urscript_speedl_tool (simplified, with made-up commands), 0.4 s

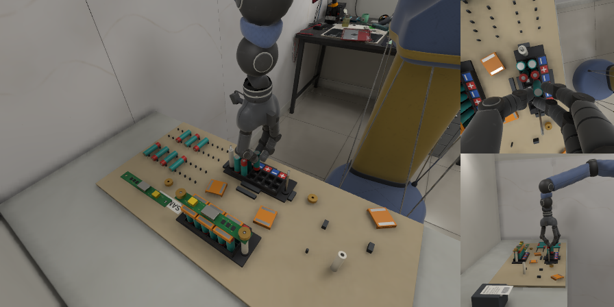R 54 419 453, 4 100 6, 78 -7 62, 3, tips 0 -16 176, 15 16 178, -15 3 175. Base. Camera 529, -3 67 74, 100 5 0

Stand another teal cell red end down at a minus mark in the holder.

speedl(in_tool([0.006, -0.004, 0.017, 0.01, -0.03, 0.00]), a=5)
rq_move(255)
set_thumb([0.000, 0.000, 0.000])
set_index([0.000, 0.000, 0.000])
set_middle([0.000, 0.000, 0.000])
set_base([0.000, 0.000, 0.000])
